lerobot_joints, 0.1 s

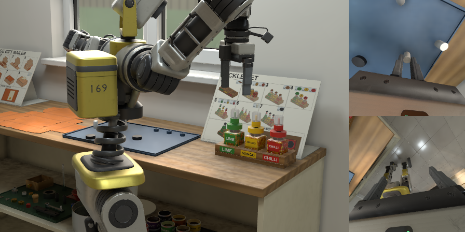R joints -18 130 48 131 -47 81 -119, 279 -197 1180, 0 0 -100, 0 -100 0, 110. L joints 72 103 -101 78 -79 63 -78, 221 657 907, 0 0 -100, 76 65 0, 19. Torso joints 477. Base. Camera -405 -1454 1427, 37 90 -23, 93 -37 1
{"right_j1.pos": -18.0, "right_j2.pos": 130.2, "right_j3.pos": 47.6, "right_j4.pos": 131.0, "right_j5.pos": -46.6, "right_j6.pos": 80.9, "right_j7.pos": -119.2, "right_grip.pos": 100, "left_j1.pos": 72.2, "left_j2.pos": 103.2, "left_j3.pos": -100.9, "left_j4.pos": 77.9, "left_j5.pos": -79.4, "left_j6.pos": 63.5, "left_j7.pos": -77.8, "left_grip.pos": 17, "t1.pos": 476.6, "forward.pos": 0.0, "left.pos": 0.0, "turn_left.pos": 0.0}

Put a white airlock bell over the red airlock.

{"right_j1.pos": -18.0, "right_j2.pos": 130.2, "right_j3.pos": 47.6, "right_j4.pos": 131.0, "right_j5.pos": -46.7, "right_j6.pos": 80.9, "right_j7.pos": -119.3, "right_grip.pos": 100, "left_j1.pos": 72.3, "left_j2.pos": 104.7, "left_j3.pos": -96.2, "left_j4.pos": 82.5, "left_j5.pos": -82.1, "left_j6.pos": 67.6, "left_j7.pos": -73.6, "left_grip.pos": 14, "t1.pos": 476.6, "forward.pos": -0.1, "left.pos": 0.0, "turn_left.pos": 0.0}
